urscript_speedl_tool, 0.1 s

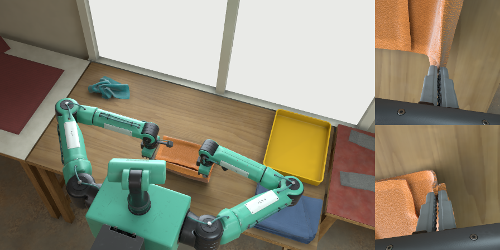R 136 1673 938, 0 100 -1, -33 -1 -94, 4. L -120 1671 1023, 0 100 0, -34 -1 -94, 3. Base. Camera 1780, 3 81 59, 100 -3 0

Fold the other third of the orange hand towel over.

speedl(in_tool([-0.004, -0.089, -0.075, 0.00, 0.00, 0.00]), a=5) # right
rq_move(240) # right
speedl(in_tool([-0.001, -0.092, -0.076, 0.00, 0.00, 0.00]), a=5) # left
rq_move(255) # left
set_base([0.000, 0.000, 0.00])
